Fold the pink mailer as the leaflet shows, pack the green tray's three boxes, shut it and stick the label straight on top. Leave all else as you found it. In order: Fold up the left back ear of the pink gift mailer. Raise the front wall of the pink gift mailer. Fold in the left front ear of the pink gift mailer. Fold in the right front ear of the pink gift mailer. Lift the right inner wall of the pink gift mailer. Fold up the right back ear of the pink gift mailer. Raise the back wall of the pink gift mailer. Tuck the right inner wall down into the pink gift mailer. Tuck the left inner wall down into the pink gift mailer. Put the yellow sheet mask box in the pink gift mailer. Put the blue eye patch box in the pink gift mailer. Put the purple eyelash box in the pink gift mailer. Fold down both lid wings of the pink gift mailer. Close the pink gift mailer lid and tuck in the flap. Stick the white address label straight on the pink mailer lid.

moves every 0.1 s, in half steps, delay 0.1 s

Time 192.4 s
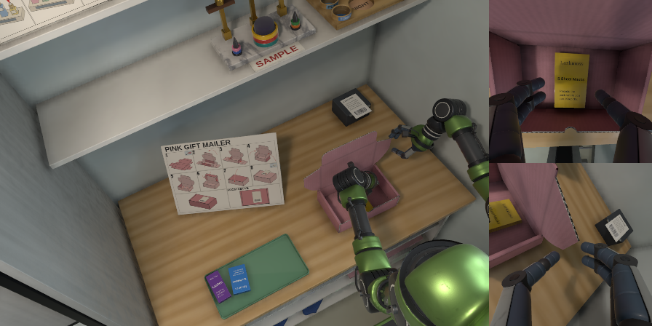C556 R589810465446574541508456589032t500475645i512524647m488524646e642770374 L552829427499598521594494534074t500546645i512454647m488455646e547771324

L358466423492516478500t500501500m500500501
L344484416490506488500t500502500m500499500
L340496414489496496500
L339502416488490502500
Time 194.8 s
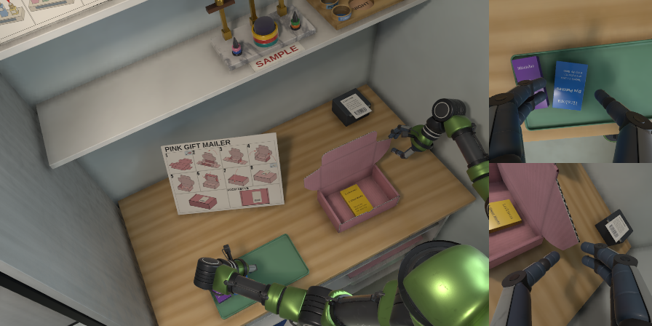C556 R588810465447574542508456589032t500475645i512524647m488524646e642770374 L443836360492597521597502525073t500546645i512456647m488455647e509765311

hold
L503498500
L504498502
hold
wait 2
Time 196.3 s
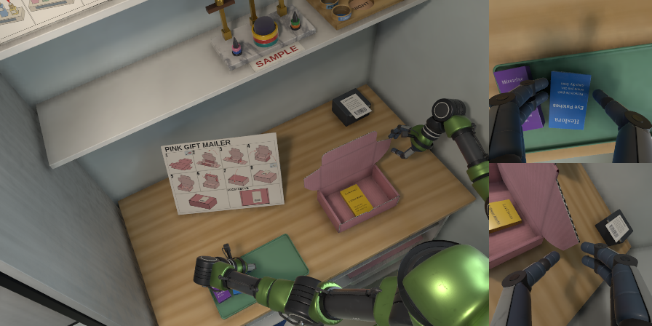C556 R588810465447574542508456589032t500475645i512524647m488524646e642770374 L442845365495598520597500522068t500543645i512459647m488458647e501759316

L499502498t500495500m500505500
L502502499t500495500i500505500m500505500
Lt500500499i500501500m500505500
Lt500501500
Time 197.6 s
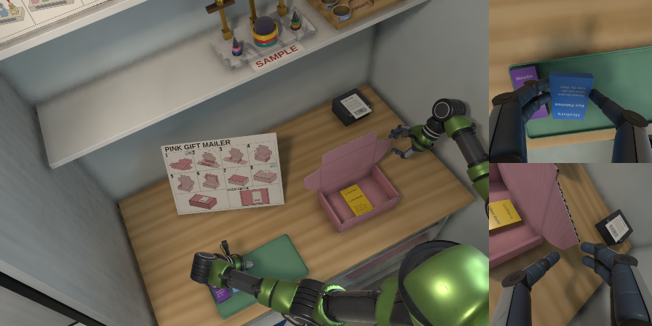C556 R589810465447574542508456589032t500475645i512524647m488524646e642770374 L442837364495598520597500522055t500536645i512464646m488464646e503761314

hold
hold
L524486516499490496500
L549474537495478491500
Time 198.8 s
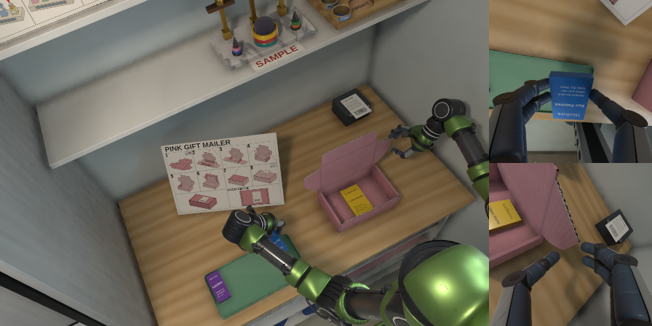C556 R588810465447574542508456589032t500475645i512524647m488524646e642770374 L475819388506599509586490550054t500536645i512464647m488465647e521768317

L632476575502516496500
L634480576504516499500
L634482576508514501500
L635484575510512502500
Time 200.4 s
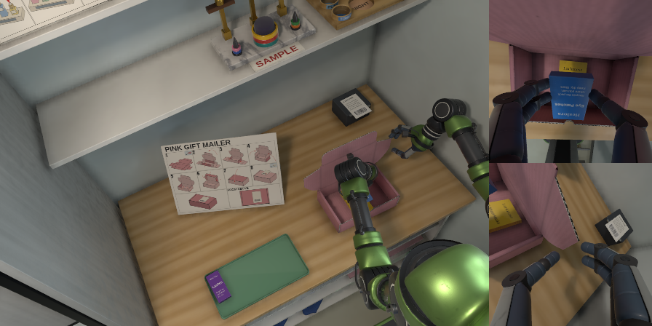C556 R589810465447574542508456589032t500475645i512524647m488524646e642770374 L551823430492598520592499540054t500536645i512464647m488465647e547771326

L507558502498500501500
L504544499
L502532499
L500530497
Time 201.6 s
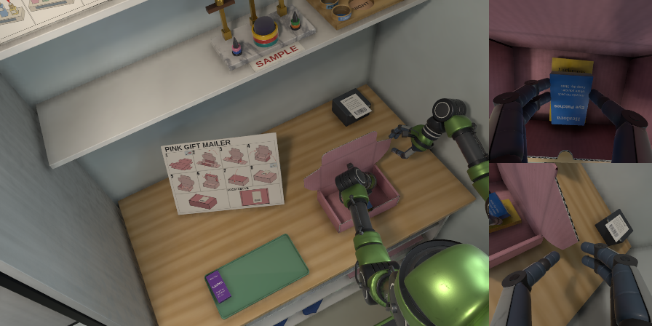C556 R589810465447574542508456589032t500475645i512524647m488524646e642770374 L552839431491598519592500540054t500536645i512464647m488465647e548770328

L500506497t500488498i500511498m500511498
L500506497t500496500i500504500m500504500
Lt500501500i500499500m500499500
Lt500502500i500498500m500498500
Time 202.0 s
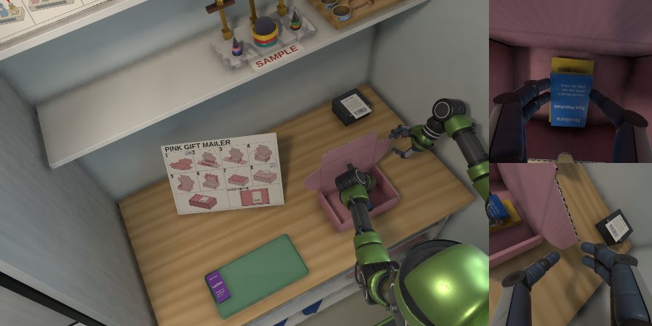C556 R589810465447574542508456589032t500475645i512524647m488524646e642770374 L552840431491598519592500540056t500537645i512464647m488464647e548770328

Lt500503500i500497500m500497500
Lt500503500i500496500m500496500
Lt500506500i500495500m500494500
hold
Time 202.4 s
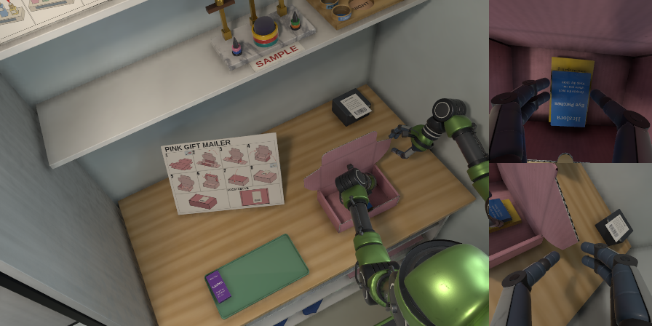C556 R589810465447574542508456589032t500475645i512524647m488524646e642770374 L552840431491598519592500540063t500540645i512460647m488461647e548770328

Lt500503500m500497500
hold
L500494497
L502472496
L501446492502502499500
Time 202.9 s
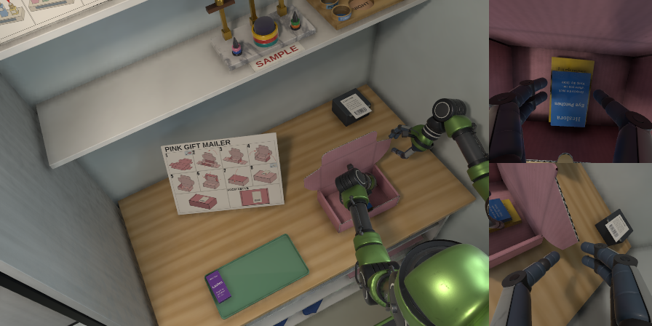C556 R589810465447574542508456589032t500475645i512524647m488524646e642770374 L552840431491598519592500540070t500544645i512457647m488457647e548770328

L497428487509516490500
L481426477516530482500t500495500i500504499m500504500
L439432457514532470500t500497500i500502499m500502500
L392442436506524461500t500491499i500506499m500507499
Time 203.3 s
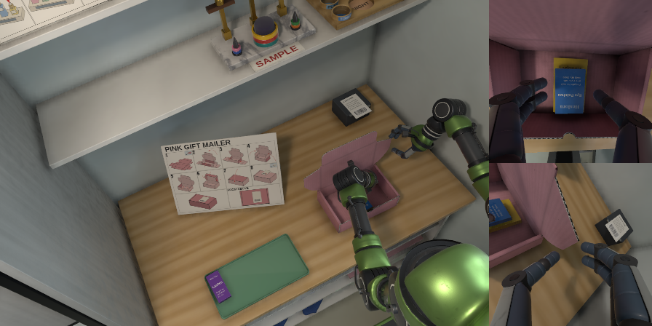C556 R589810465446574541508456589032t500475645i512524647m488524646e642770374 L552830429497597524594495533068t500543645i512458647m488458647e547771324

L355460420495510465500t500498500i500501500m500501500
L339480413485498473500t500492500i500506500m500506500
L333494412477490485500t500502501i500500501m500500501
L332502411474484491500
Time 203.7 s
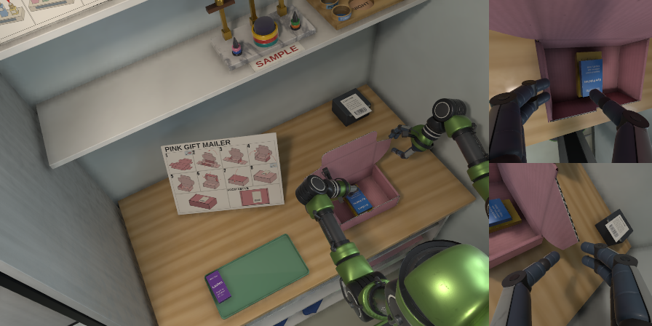C556 R589810465447574541508456589032t500475645i512524647m488524646e642770374 L532822418518595524594476524058t500537645i512462646m488462646e539772320

L332502411473480496500i500498500m500498500
L334502409476476499500
L332502408480474501500
L334504407483472504500
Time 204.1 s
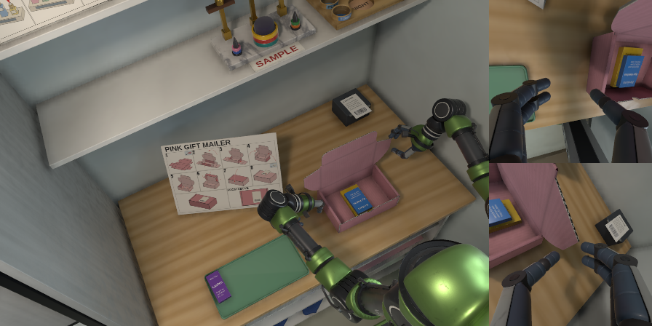C556 R589810465447574541508456589032t500475645i512524647m488524646e642770374 L503822403521597513590476537060t500539646i512462647m488462647e529770321

L335510405487474506500
L337516404489476506500
L340526402495484509500
L343534399500490513500
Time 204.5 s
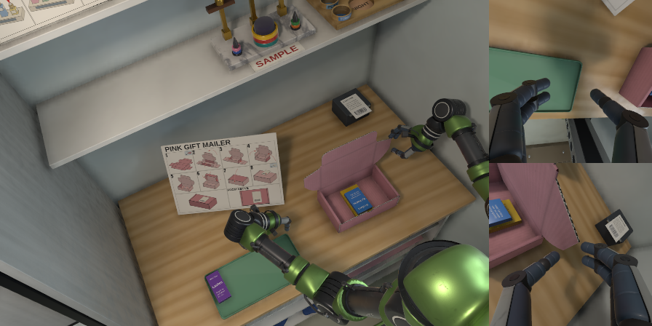C556 R588810465447574542508456589032t500475645i512524647m488524646e642770374 L475824387518598508583481552061t500539646i512462647m488462647e518767319

L349538397504500517500
L351540393505506522500
L352536391506510529500
L359534396507512533500
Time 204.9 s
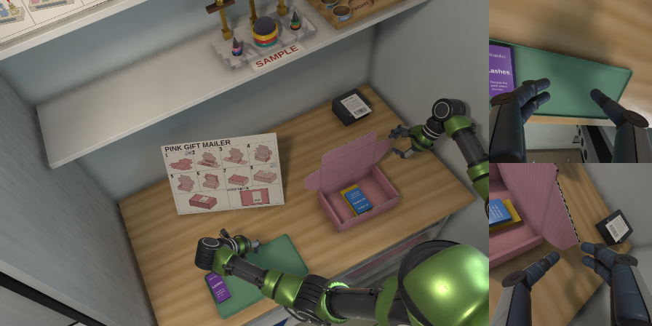C556 R588810465447574542508456589032t500475645i512524647m488524646e642770374 L449830370510599510583486554061t500539646i512462647m488462647e504761316

L387524417506510529500
L422516440504508523500
L458506468
L482502484
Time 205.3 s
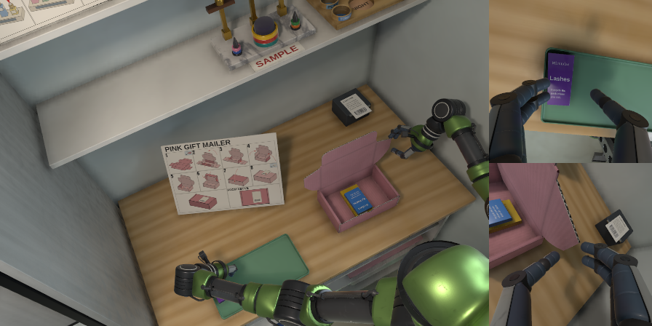C556 R588810465447574542508456589032t500475645i512524647m488524646e642770374 L428836355495599514587498548061t500539646i512462647m488461647e493755312

L495498494
hold
hold
L502498499
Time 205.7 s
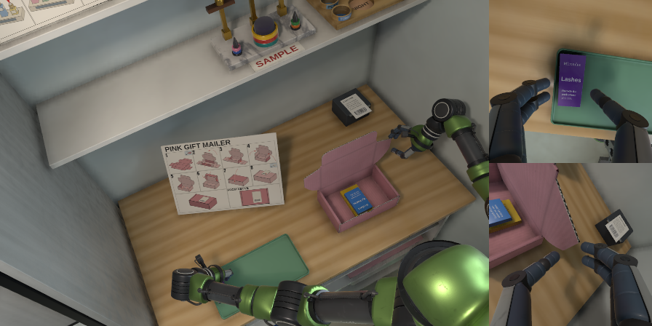C556 R588810465447574542508456589032t500475645i512524647m488524646e642770374 L425836353492599514588500548061t500539646i512462647m488461647e492754312

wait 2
L502520499500498500500
L500540497502496499500
L500550497
L503542497
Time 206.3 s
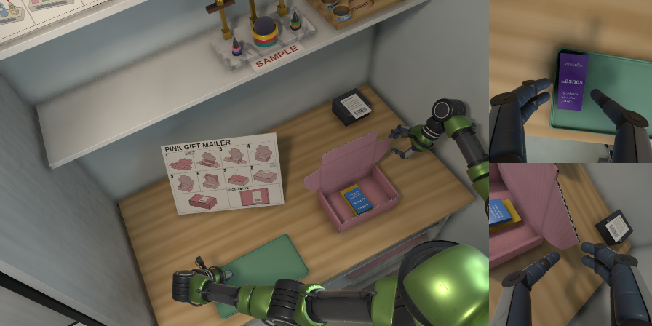C556 R588810465447574542508456589032t500475645i512524647m488524646e642770374 L424840353493599514587500549061t500539646i512462647m488461647e490752312

L510524502
L517510504
L521500506
L522500505
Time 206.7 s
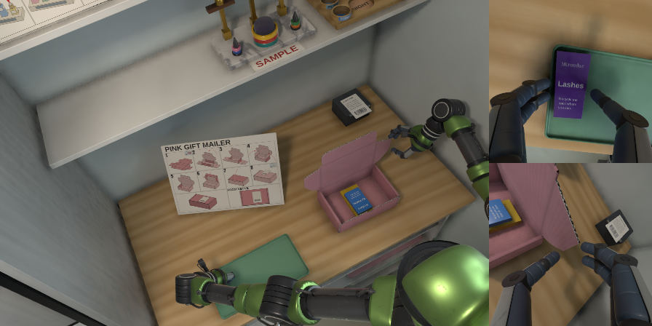C556 R588810465447574542508456589032t500475645i512524647m488524646e642770374 L425845354493599514587499549061t500539646i512462647m488461647e486748313

L521504503m500502500
L518510503
L514510501m500506500
L513512500t500496500m500501500
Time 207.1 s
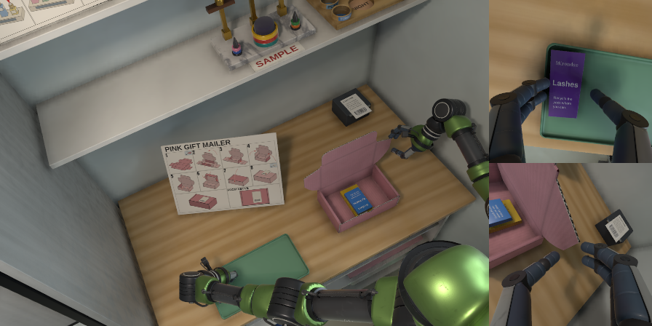C556 R588810465447574542508456589032t500475645i512524647m488524646e642770374 L427845355491599514587501549064t500539646i512461646m488456646e490752313

Lt500488500
Lt500496499i500503500m500504500
Lt500494498i500508499m500510501
Lt500491497i500512499m500515501
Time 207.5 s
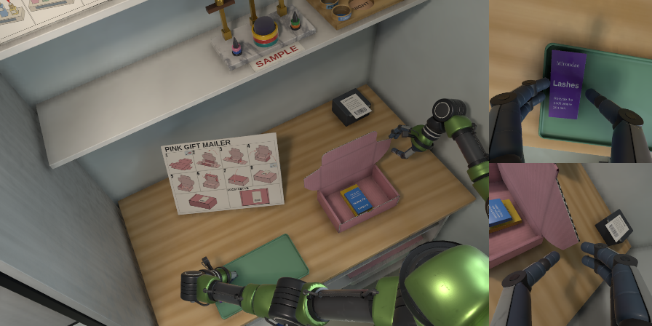C556 R589810465447574542508456589032t500475645i512524647m488524646e642770374 L428846355491599513587502549057t500532645i512462646m488454645e491752313

Lt500489497i500511498m500516500
hold
Lt500489498i500513498m500520499
hold
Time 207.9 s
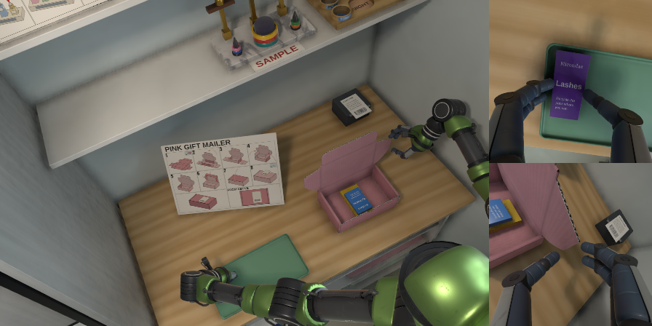C556 R588810465447574542508456589032t500475645i512524647m488524646e642770374 L427846355490599513587502549048t500526643i512468646m488456645e491752313

Lt500490498m500520499
Li500513498
hold
L513506500
L514488498
L514468498
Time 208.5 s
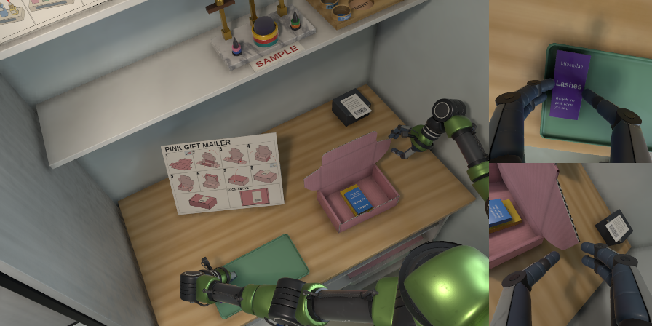C556 R588810465447574542508456589032t500475645i512524647m488524646e642770374 L427845355490599513587502549046t500526644i512469646m488456646e491752313

L512452498
L505448496t500494498m500508499
L505460496i500508498
L505478496t500499500i500504499m500500501
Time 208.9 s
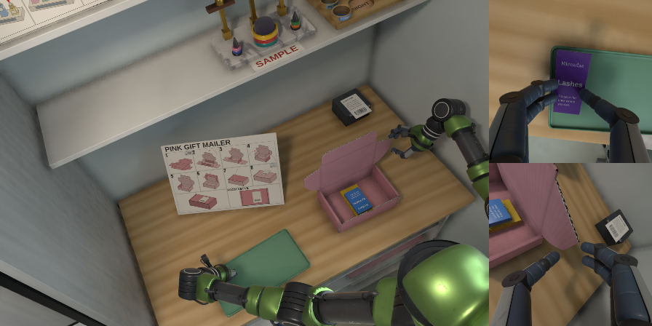C556 R588810465447574542508456589032t500475645i512524647m488524646e642770374 L429839355492599514587500549031t500521643i512474646m488473645e496757311

L502490499i500503500m500499501
Lt500500501
Lt500502501i500501500m500497500
Lt500504501i500499500m500496500
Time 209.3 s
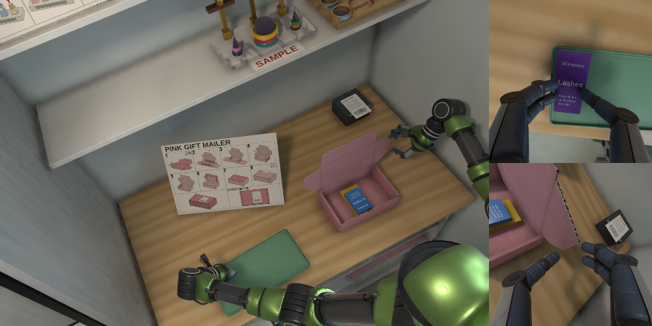C556 R588810465447574542508456589032t500475645i512524647m488524646e642770374 L429837354493599514587499549032t500522644i512474646m488472646e496757311

Lt500500501i500503500m500501500
Lm500502500
L506498501t500503501i500500501m500501501
L511502501m500503501
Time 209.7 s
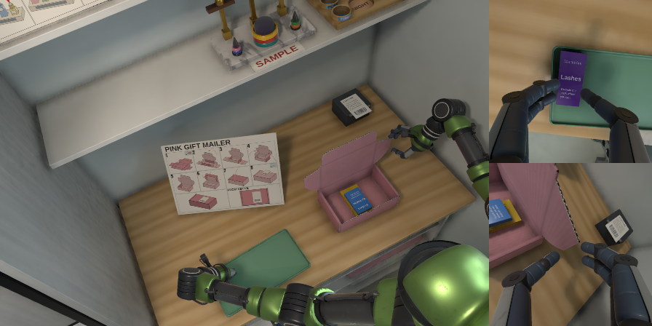C556 R588810465447574542508456589032t500475645i512524647m488524646e642770374 L429837354493599514587499549032t500523645i512477646m488472646e496757311

L518508506
L517510504
L513508503i500499500
hold
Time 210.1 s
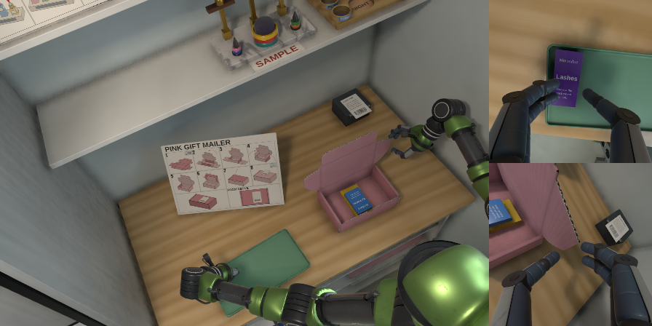C556 R588810465447574542508456589032t500475645i512524647m488524646e642770374 L431838355493599514587499549035t500527645i512475647m488474647e498758311

hold
hold
L497500497500504500500t500507500i500492500m500492500
L493502498498506501500t500510500i500490500m500490500
L491504495498506501500
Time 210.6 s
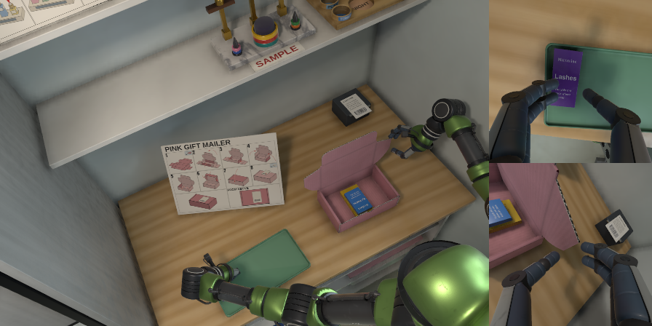C556 R588810465447574542508456589032t500475645i512524647m488524646e642770374 L431839355493599514587499549038t500528645i512473647m488473647e498758311

L491508495
L493510495500502500500
L496512495
L500514497
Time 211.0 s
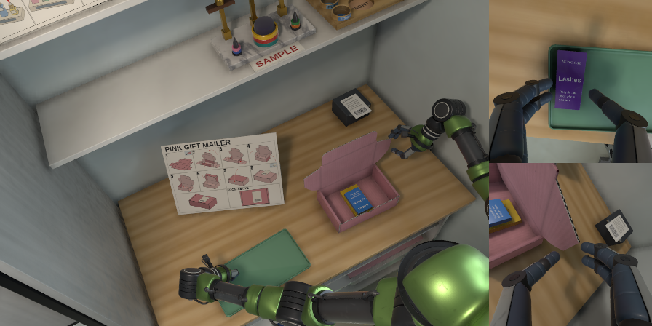C556 R588810465447574542508456589032t500475645i512524647m488524646e642770374 L429840355493599514589500547055t500537645i512465647m488465647e495756312

L502514499
L504512499
L506508501
L510502502
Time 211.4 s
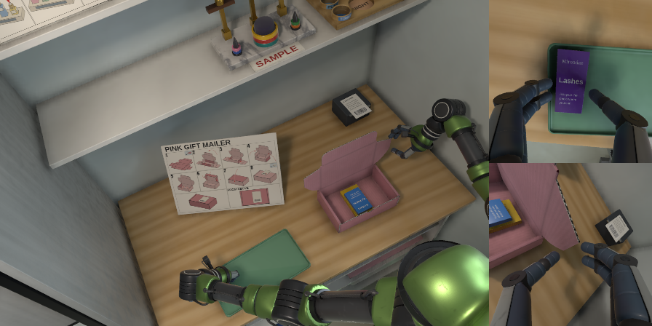C556 R588810465447574542508456589032t500475645i512524647m488524646e642770374 L429843354493599514589500546055t500537645i512465647m488465647e493754313

L514500504
L518498506
L519498505
L519496505
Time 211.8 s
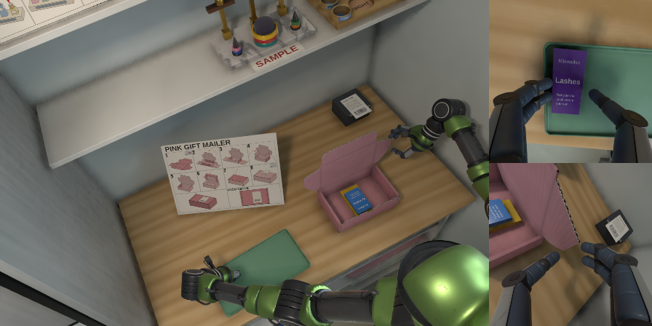C556 R588810465447574542508456589032t500475645i512524647m488524646e642770374 L430844355493599514589500546055t500537645i512465647m488465647e494755313

L519498505
hold
hold
hold
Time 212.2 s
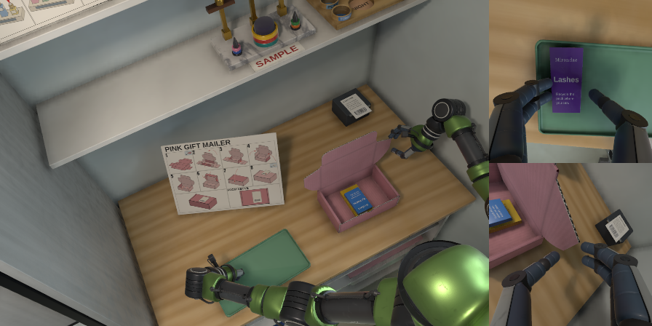C556 R588810465447574542508456589032t500475645i512524647m488524646e642770374 L433844356493599514589500546055t500537645i512465647m488464647e498758312

hold
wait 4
L496498498500494500500
L489500499500488500500
L487502500500484500500
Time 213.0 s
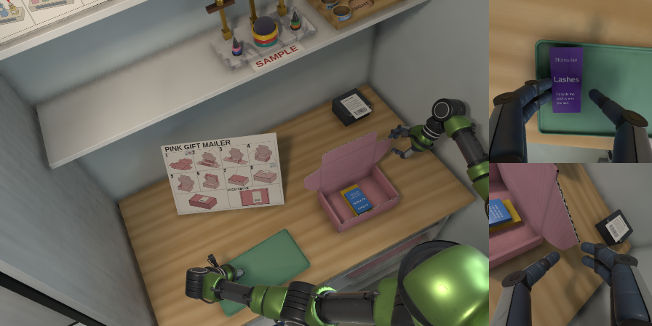C556 R588810465447574542508456589032t500475645i512524647m488524646e642770374 L433844356493599514588500548055t500537645i512465647m488464647e498758312

L490504503501486502500
L497508503
L500510500
L502510499500498500500
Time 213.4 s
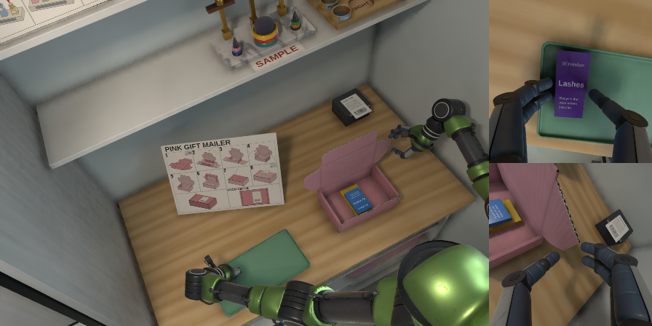C556 R588810465447574542508456589032t500475645i512524647m488524646e642770374 L431845357492599513584500554055t500537645i512465647m488464647e496757312

hold
L503504500
hold
hold
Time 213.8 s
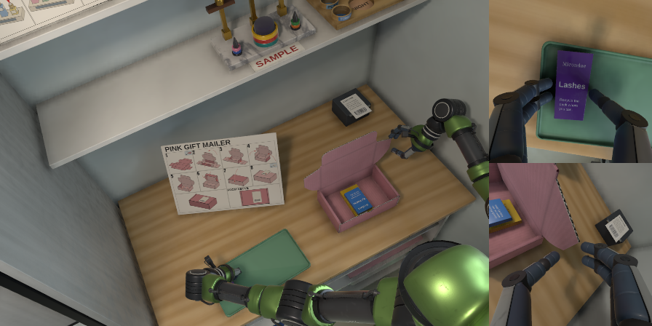C556 R589810465447574542508456589032t500475645i512524647m488524646e642770374 L431846357491599513584500555055t500537645i512465647m488465646e495756313

Lt500496500i500504500m500504500
Lt500490500i500505500m500510500
Li500505500
L504502499t500495500i500505500m500505500
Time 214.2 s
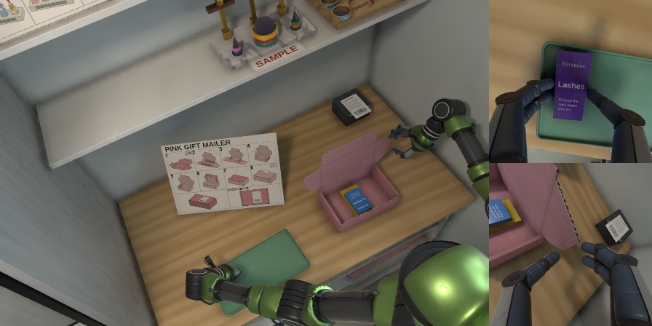C556 R588810465447574542508456589032t500475645i512524647m488524646e642770374 L430846356491599513584501555047t500531645i512468647m488466646e495756313

Lt500501500i500501500m500501500
Lt500496499i500503499m500503500
Lt500492498i500506498m500506499
Lt500489497i500508498m500508499
Lm500509499
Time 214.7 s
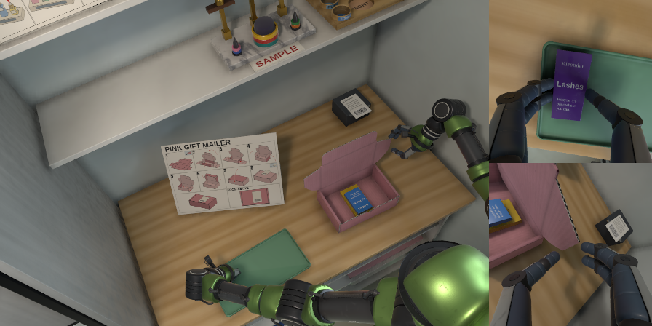C556 R588810465447574542508456589032t500475645i512524647m488524646e642770374 L430846357491599513584501555045t500529645i512468647m488466646e495756313

Li500509498
hold
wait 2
L506494501
L507486499
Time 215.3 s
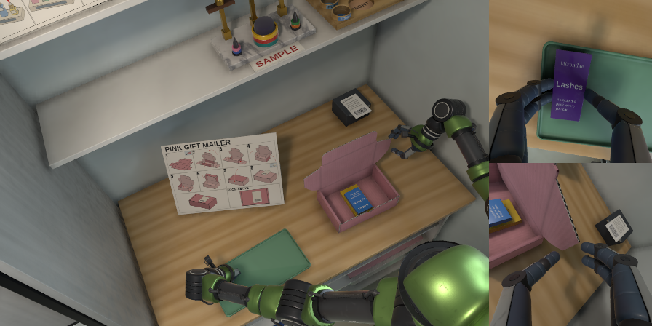C556 R588810465447574542508456589032t500475645i512524647m488524646e642770374 L430846357491599513584501555043t500528645i512468646m488467646e495756313

L504468499
L503454497
L503450497
L503456497
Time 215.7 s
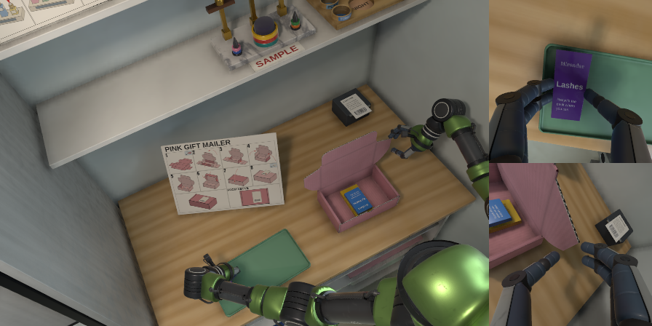C556 R588810465447574542508456589032t500475645i512524647m488524646e642770374 L431841357491599513584500554043t500528645i512468646m488468646e498758312

L502470499
L500482500
L503492500
hold
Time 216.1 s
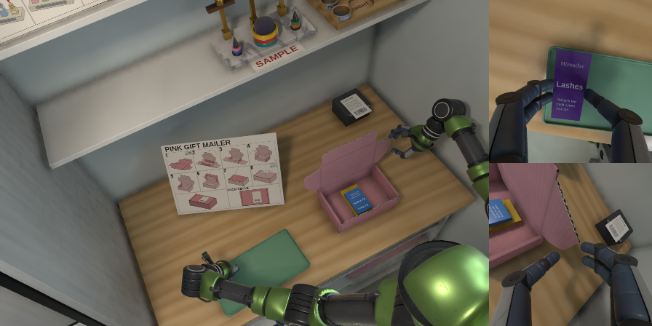C556 R588810465447574542508456589032t500475645i512524647m488524646e642770374 L431837357492599513584500554043t500528645i512468646m488468646e500759311

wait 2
L527488517496500495500
L555476541493500488500
L588464568490498482500
L609454584486498477500
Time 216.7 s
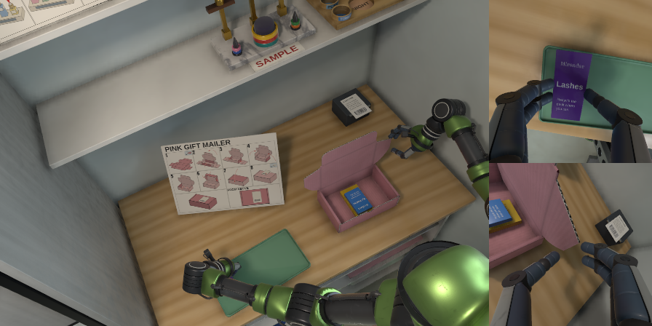C556 R588810465447574542508456589032t500475645i512524647m488524646e642770374 L434835359494599511584499555043t500528645i512468646m488468646e501760312

L624450592486496477500
L631450594486496480500
L634452592489498483500
L637456589490500485500
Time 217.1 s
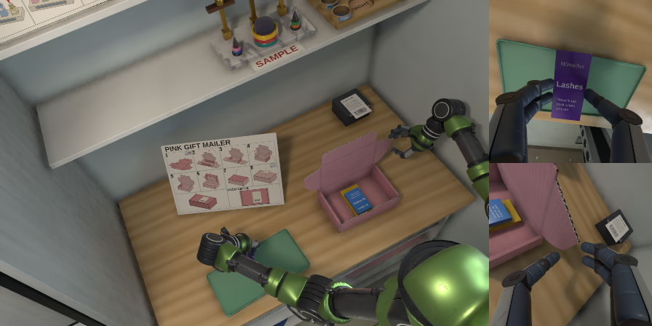C556 R588810465447574542508456589032t500475645i512524647m488524646e642770374 L454828374506600503582493557043t500528645i512468646m488468646e510764317

L640464587494506489500
L644476583496514493500
L649484579499520496500
L649488576502522499500
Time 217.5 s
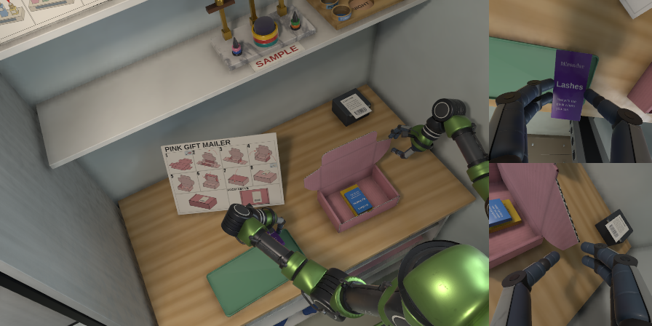C556 R588810465447574542508456589032t500475645i512524647m488524646e642770374 L477821389512599498583491555043t500528645i512468646m488468646e519766322

L651488575504520502500
L651490572507518502500
L653492571509516505500
L651494569512514508500
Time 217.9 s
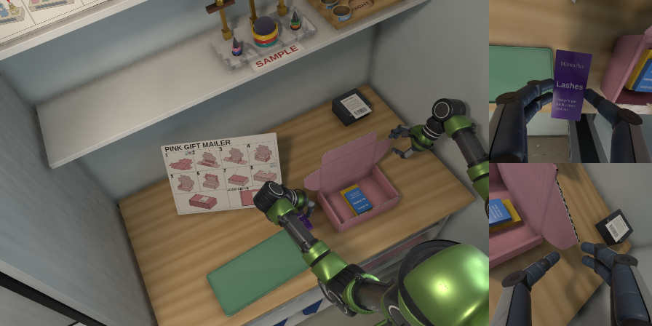C556 R589810465447574542508456589032t500475645i512524647m488524646e642770374 L503820403511599497589491544043t500528645i512468646m488468646e529769324

L651496569515512511500
L651500569517508512500
L653510568518502516500
L647516565518496516500
